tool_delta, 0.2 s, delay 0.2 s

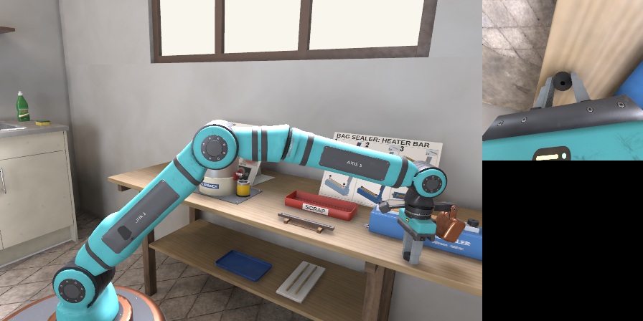R 483 455 789, 0 100 0, 3 0 100, 33. Base. Camera 470, 1 24 97, 100 -2 0

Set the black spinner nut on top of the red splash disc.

R501502480500500500490 B500500500
